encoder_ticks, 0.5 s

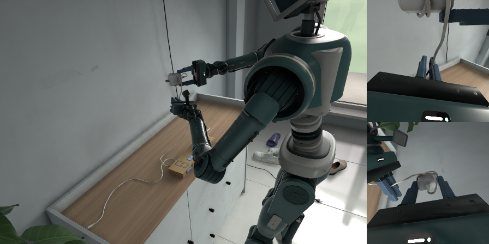R joints 61 48 -76 109 -100 -1 -100, 525 -22 393, 52 85 -1, 0 1 100, 50. L joints 30 22 -55 97 -40 -22 -118, 567 -16 279, 85 -53 1, -52 -82 -23, 8. Torso joints 486. Base. Camera -104 895 809, 49 -71 -50, -84 -53 -8
2741,2595,1186,3290,907,2039,906,50,2384,2298,1417,3149,1592,1795,702,8,486,0,0,2048

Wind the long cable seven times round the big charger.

2741,2595,1187,3290,907,2037,906,40,2356,2287,1440,3131,1557,1824,723,9,486,0,0,2048
